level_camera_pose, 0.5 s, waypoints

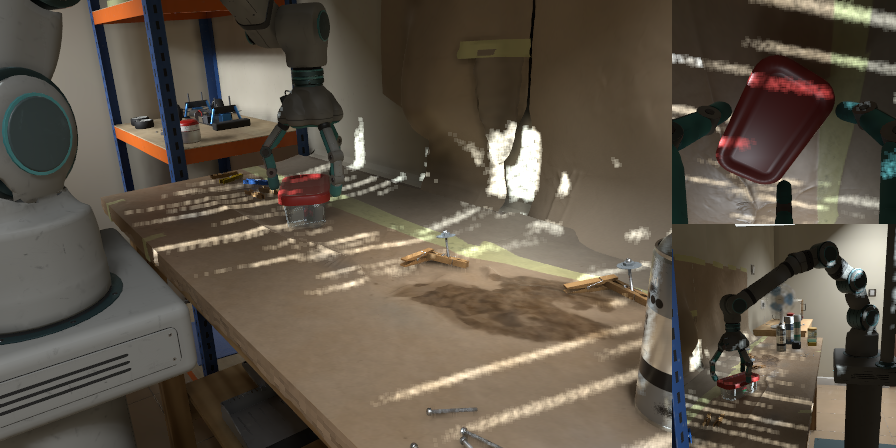R -61 281 1088, -2 100 0, 100 2 1, 137, tips 0 -79 179, 68 39 179, -68 39 179. Camera 358, -2 33 95, 100 7 0
R485570522498600500600502501137t500500500i500500500m500500500

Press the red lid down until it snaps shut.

R485565522498600500600502501106t500513500i484491500m516490500
